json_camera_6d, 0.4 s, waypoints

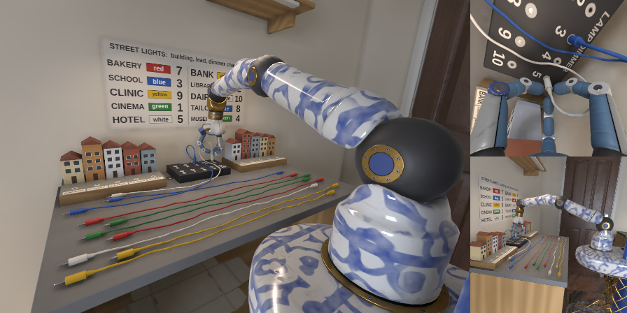R -94 -13 904, -11 92 38, -55 -38 74, 18, tips 0 -17 133, 15 9 132, -15 9 133. Base. Camera 279, 4 -97 -25
{"arm": {"position": [-0.094, -0.013, 0.904], "rotation": [-0.826, 0.126, -0.549, -0.552, -0.376, 0.744], "gripper": 0.018, "thumb": [0.000, -0.017, 0.133], "index": [0.015, 0.009, 0.132], "middle": [-0.015, 0.009, 0.133]}, "base": [0.000, 0.000, 0.000]}

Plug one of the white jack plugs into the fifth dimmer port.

{"arm": {"position": [-0.094, -0.013, 0.904], "rotation": [-0.826, 0.126, -0.549, -0.552, -0.377, 0.744], "gripper": 0.006, "thumb": [0.000, -0.011, 0.133], "index": [0.009, 0.005, 0.132], "middle": [-0.009, 0.004, 0.133]}, "base": [0.000, 0.000, -0.001]}
